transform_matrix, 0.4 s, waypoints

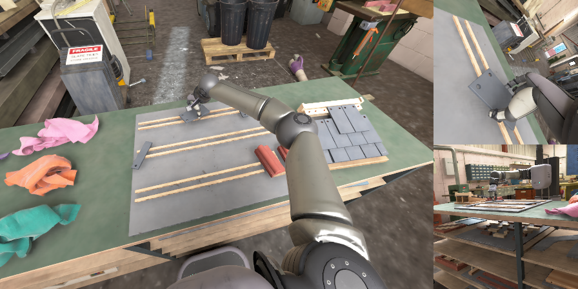R 667 -61 878, 0 1 -100, 92 39 1, 35, tips 13 8 105, 13 72 105, 5 38 53, -8 35 48. Base. Head -14 53. Camera 125 -20 1357, 59 -15 -80, -25 -97 0
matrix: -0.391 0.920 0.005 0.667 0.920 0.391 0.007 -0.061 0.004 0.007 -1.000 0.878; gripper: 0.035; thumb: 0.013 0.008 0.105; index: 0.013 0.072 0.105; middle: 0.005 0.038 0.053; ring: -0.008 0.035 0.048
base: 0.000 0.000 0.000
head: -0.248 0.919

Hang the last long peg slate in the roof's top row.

matrix: 0.060 0.998 0.009 0.621 0.998 -0.060 0.012 -0.154 0.012 0.008 -1.000 0.913; gripper: 0.019; thumb: 0.014 0.029 0.101; index: 0.015 0.051 0.102
